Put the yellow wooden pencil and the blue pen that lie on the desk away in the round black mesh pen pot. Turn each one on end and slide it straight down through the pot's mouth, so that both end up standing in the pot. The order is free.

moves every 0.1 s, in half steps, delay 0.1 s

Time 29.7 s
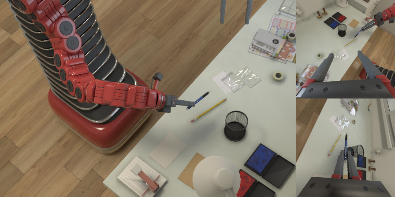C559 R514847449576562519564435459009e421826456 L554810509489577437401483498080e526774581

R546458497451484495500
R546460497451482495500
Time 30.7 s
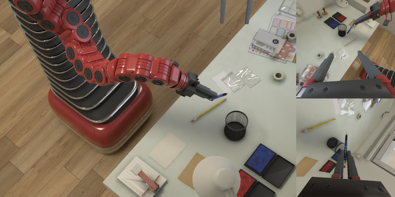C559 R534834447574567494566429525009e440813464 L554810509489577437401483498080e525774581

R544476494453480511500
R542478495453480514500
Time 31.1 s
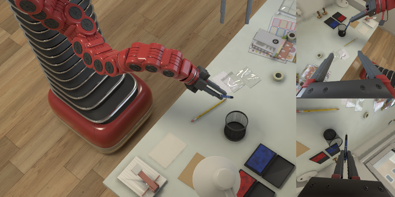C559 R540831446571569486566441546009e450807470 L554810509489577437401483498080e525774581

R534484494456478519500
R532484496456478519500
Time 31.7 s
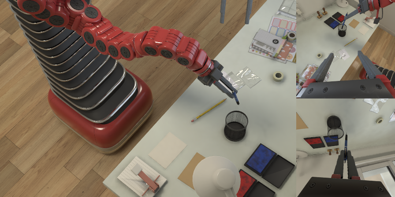C559 R550828445563573473560476576009e464799481 L554810509489577437401483498080e525774581

R513492497462474527500
R509492495465476527500
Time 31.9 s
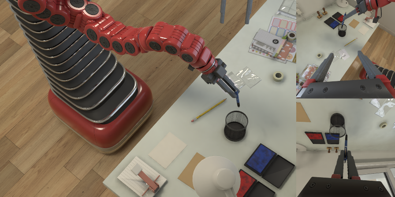C559 R551828445561574470557485581009e467796485 L554810509489577437401483498080e525774581

R503494498470478523500
R500494500476482518500
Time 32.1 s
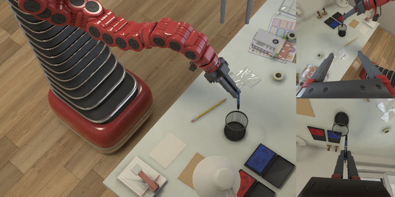C559 R552827444558575467552498585009e470793487 L554810509489577437401483498080e525774581

R498494497484490512500
hold
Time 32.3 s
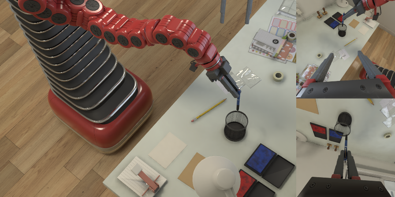C559 R552827444555576465547507588009e472792489 L554810509489577437401483498080e525774581

R497498500
hold
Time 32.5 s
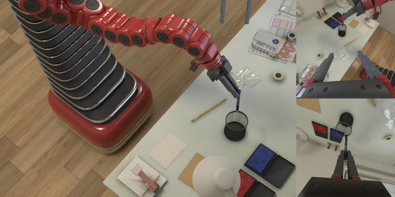C559 R552827444554576463545511589009e473791490 L554810509489577437401483498080e525774581

hold
hold
R497512500
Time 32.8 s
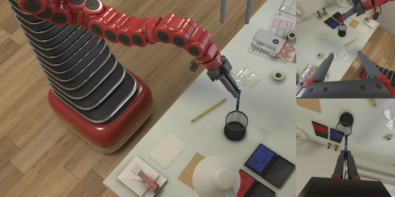C559 R552827444553576463545512589009e473791490 L554810509489577437401483498080e525774581

R497530500
R496554498
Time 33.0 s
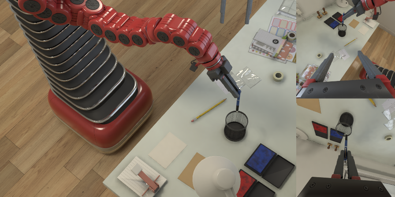C559 R552827444553576463545512589009e473791490 L554810509489577437401483498080e525774581

R496572498502498499500
R496586498
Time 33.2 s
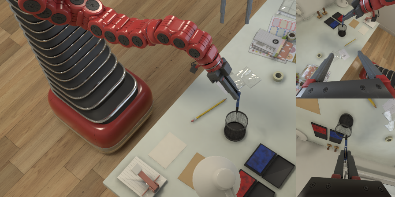C559 R552831444553576463545512589009e473794490 L554810509489577437401483498080e525774581

R494592499
R496588498
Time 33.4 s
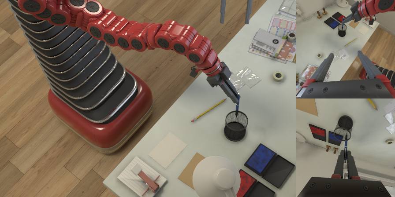C559 R552837444554576464544511589009e472798489 L554810509489577437401483498080e525774581

R497576500
R497560500
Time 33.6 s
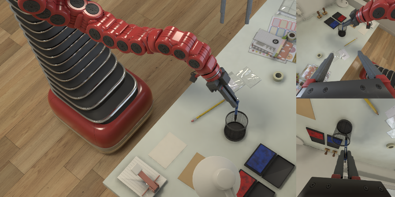C559 R552844444554576464544511589009e471803489 L554810509489577437401483498080e525774581

R496544501
R497528500
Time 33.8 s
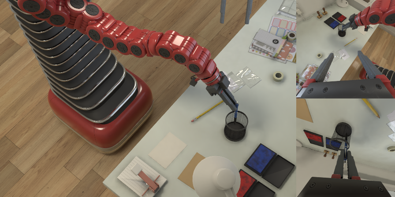C559 R552851444554576464544511589009e470806489 L554810509489577437401483498080e525774581

R496518501500500500525
hold
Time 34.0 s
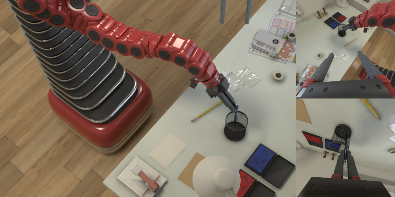C559 R552853443554576464544511589009e470808489 L554810509489577437401483498080e525774581

hold
hold
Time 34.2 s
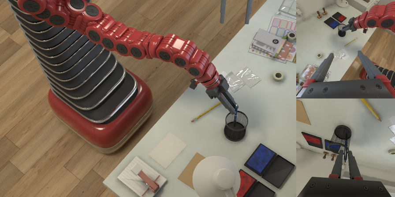C559 R552855443554576464544511589023e470808489 L554810509489577437401483498080e525774581

hold
hold
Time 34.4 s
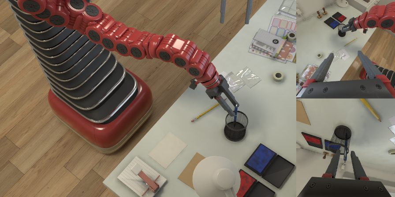C559 R552855444554576464544511589034e470808489 L554810509489577437401483498080e525774581

R485482507506506495500
R474466515513510490500
R462454519521516481500
